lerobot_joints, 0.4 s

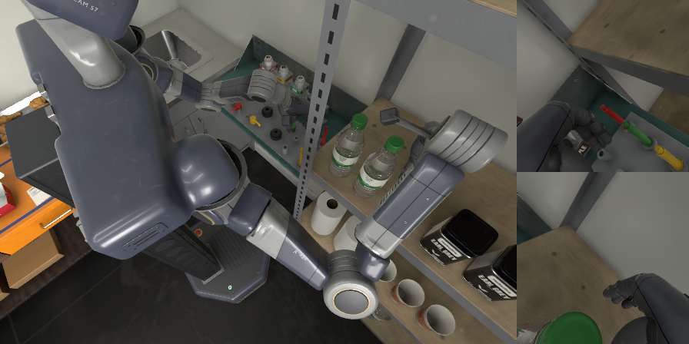R joints 63 69 -42 94 70 -99 -6, 493 -357 1230, 0 0 -100, 94 34 0, 96, tips 15 -12 123, 21 106 124, 4 106 125, -13 107 122, -28 104 102. L joints 4 39 -57 106 9 -99 45, 439 -37 1063, -1 1 -100, -97 25 1, 39, tips 15 -20 125, 24 -74 126, 6 -73 126, -10 -40 67, -22 -39 60. Torso joints 716. Base. Camera 59 -432 1744, 23 43 -87, 82 -57 -7
{"right_j1.pos": 63.0, "right_j2.pos": 69.5, "right_j3.pos": -41.9, "right_j4.pos": 93.9, "right_j5.pos": 69.7, "right_j6.pos": -99.4, "right_j7.pos": -6.5, "right_grip.pos": 100, "right_thumb_x.pos": 14.9, "right_thumb_y.pos": -12.0, "right_thumb_z.pos": 123.1, "right_index_x.pos": 21.1, "right_index_y.pos": 105.6, "right_index_z.pos": 124.2, "right_middle_x.pos": 3.9, "right_middle_y.pos": 106.3, "right_middle_z.pos": 125.3, "right_ring_x.pos": -12.6, "right_ring_y.pos": 106.7, "right_ring_z.pos": 121.6, "right_little_x.pos": -28.1, "right_little_y.pos": 104.4, "right_little_z.pos": 102.2, "left_j1.pos": 4.1, "left_j2.pos": 39.1, "left_j3.pos": -57.3, "left_j4.pos": 106.0, "left_j5.pos": 9.0, "left_j6.pos": -98.7, "left_j7.pos": 44.6, "left_grip.pos": 41, "left_thumb_x.pos": 14.9, "left_thumb_y.pos": -19.7, "left_thumb_z.pos": 124.7, "left_index_x.pos": 23.5, "left_index_y.pos": -73.7, "left_index_z.pos": 125.7, "left_middle_x.pos": 6.0, "left_middle_y.pos": -73.5, "left_middle_z.pos": 125.6, "left_ring_x.pos": -9.8, "left_ring_y.pos": -40.2, "left_ring_z.pos": 66.5, "left_little_x.pos": -21.7, "left_little_y.pos": -38.8, "left_little_z.pos": 60.1, "t1.pos": 715.9, "forward.pos": 0.0, "left.pos": 0.0, "turn_left.pos": 0.0}

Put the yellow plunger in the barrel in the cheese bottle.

{"right_j1.pos": 63.0, "right_j2.pos": 69.5, "right_j3.pos": -41.9, "right_j4.pos": 93.9, "right_j5.pos": 69.7, "right_j6.pos": -99.4, "right_j7.pos": -6.4, "right_grip.pos": 100, "right_thumb_x.pos": 14.9, "right_thumb_y.pos": -12.0, "right_thumb_z.pos": 123.1, "right_index_x.pos": 21.1, "right_index_y.pos": 105.6, "right_index_z.pos": 124.3, "right_middle_x.pos": 3.9, "right_middle_y.pos": 106.3, "right_middle_z.pos": 125.3, "right_ring_x.pos": -12.6, "right_ring_y.pos": 106.7, "right_ring_z.pos": 121.6, "right_little_x.pos": -28.1, "right_little_y.pos": 104.4, "right_little_z.pos": 102.2, "left_j1.pos": -4.2, "left_j2.pos": 41.9, "left_j3.pos": -58.1, "left_j4.pos": 102.0, "left_j5.pos": 9.3, "left_j6.pos": -98.2, "left_j7.pos": 49.8, "left_grip.pos": 40, "left_thumb_x.pos": 15.0, "left_thumb_y.pos": -19.7, "left_thumb_z.pos": 124.7, "left_index_x.pos": 23.6, "left_index_y.pos": -73.8, "left_index_z.pos": 125.9, "left_middle_x.pos": 5.9, "left_middle_y.pos": -73.7, "left_middle_z.pos": 125.6, "left_ring_x.pos": -9.9, "left_ring_y.pos": -40.1, "left_ring_z.pos": 66.9, "left_little_x.pos": -21.4, "left_little_y.pos": -38.9, "left_little_z.pos": 60.4, "t1.pos": 715.9, "forward.pos": 0.1, "left.pos": -0.1, "turn_left.pos": 0.0}
